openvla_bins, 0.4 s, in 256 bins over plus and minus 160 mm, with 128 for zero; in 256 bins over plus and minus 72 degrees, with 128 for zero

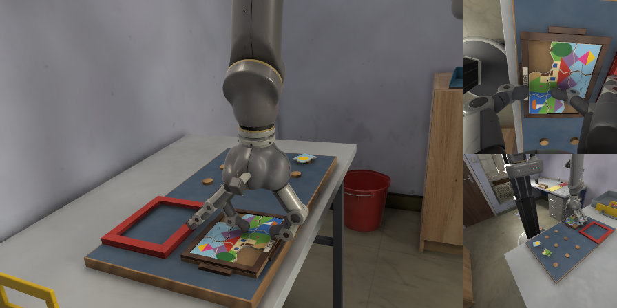R 51 142 694, 5 93 37, -90 -12 42, 38, tips 0 -32 158, 30 123 159, 0 30 160, -30 124 157. Base. Camera 1182, -9 -93 -35

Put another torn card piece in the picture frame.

129 108 138 129 134 130 73 128 125 128 128 129 127 128 131 128 128 128 128 128 128 128
